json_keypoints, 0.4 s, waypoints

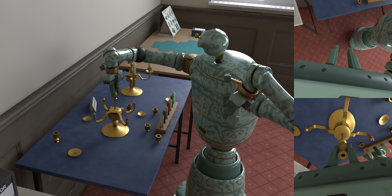R 558 -271 233, -6 10 -99, -86 -52 0, 24. L 335 351 383, 14 -41 -90, -94 -34 1, 26. Base. Camera 1127 1164 985, -42 -79 -45, -89 45 3
{"right": {"points": [565.5, -283.6, 352.3, 576.3, -259.9, 233.2, 539.0, -282.6, 233.3]}, "left": {"points": [317.8, 400.4, 491.0, 313.0, 343.7, 382.8, 356.2, 359.3, 382.5]}, "base": [0.0, 0.0, 0.000]}

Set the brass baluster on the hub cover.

{"right": {"points": [564.7, -283.4, 345.3, 571.3, -262.4, 226.2, 542.6, -279.8, 226.3]}, "left": {"points": [317.5, 400.3, 491.1, 312.7, 343.7, 383.0, 355.9, 359.2, 382.7]}, "base": [0.0, 0.1, 0.000]}
